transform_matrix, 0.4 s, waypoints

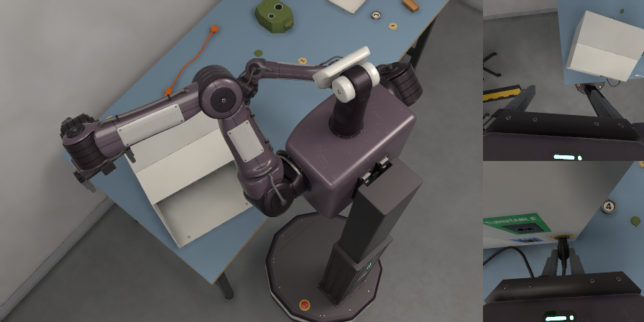R 527 49 92, 7 44 -89, 99 -17 -1, 21. L 371 490 597, 0 0 -100, 0 -100 0, 110. Base. Camera -274 497 1700, 37 -22 -90, -64 -77 -7
right matrix: 0.156 0.985 0.070 0.527 0.881 -0.171 0.441 0.049 0.446 -0.007 -0.895 0.092; gripper: 0.021
left matrix: 1.000 0.000 -0.002 0.371 0.000 -1.000 -0.002 0.490 -0.002 0.002 -1.000 0.597; gripper: 0.110
base: 0.000 0.000 0.000

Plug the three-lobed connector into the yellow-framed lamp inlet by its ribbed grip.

right matrix: 0.155 0.985 0.071 0.528 0.878 -0.171 0.447 0.056 0.453 -0.007 -0.892 0.094; gripper: 0.000
left matrix: 1.000 0.000 -0.001 0.371 0.000 -1.000 -0.001 0.490 -0.001 0.001 -1.000 0.598
